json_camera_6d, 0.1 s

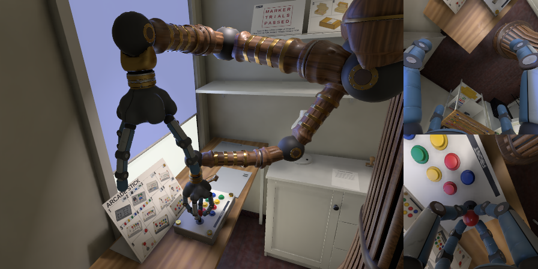R -12 365 1100, 7 92 39, -19 39 -90, 29, tips 0 -24 178, 24 -1 179, 0 25 179, -24 -1 179. L -114 61 575, 7 92 39, 46 -38 80, 195, tips 0 110 179, 110 0 179, 0 -110 179, -110 0 179. Base. Camera 1722, -7 -92 -39
{"right": {"position": [-0.012, 0.365, 1.100], "rotation": [0.978, 0.010, -0.207, -0.194, 0.395, -0.898], "gripper": 0.029, "thumb": [0.000, -0.024, 0.178], "index": [0.024, -0.001, 0.179], "middle": [0.000, 0.025, 0.179], "ring": [-0.024, -0.001, 0.179]}, "left": {"position": [-0.114, 0.061, 0.575], "rotation": [-0.883, -0.123, 0.454, 0.465, -0.378, 0.801], "gripper": 0.195, "thumb": [0.000, 0.110, 0.179], "index": [0.110, 0.000, 0.179], "middle": [0.000, -0.110, 0.179], "ring": [-0.110, 0.000, 0.179]}, "base": [0.000, 0.000, 0.000]}

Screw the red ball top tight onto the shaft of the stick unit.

{"right": {"position": [-0.012, 0.365, 1.101], "rotation": [0.798, 0.181, -0.575, -0.598, 0.352, -0.720], "gripper": 0.014, "thumb": [0.000, -0.017, 0.175], "index": [0.012, 0.001, 0.173], "middle": [0.000, 0.012, 0.173], "ring": [-0.011, 0.000, 0.172]}, "left": {"position": [-0.114, 0.061, 0.575], "rotation": [-0.883, -0.124, 0.454, 0.465, -0.377, 0.801], "gripper": 0.195, "thumb": [0.000, 0.110, 0.179], "index": [0.110, 0.000, 0.179], "middle": [0.000, -0.110, 0.179], "ring": [-0.110, 0.000, 0.179]}, "base": [0.000, 0.000, 0.000]}
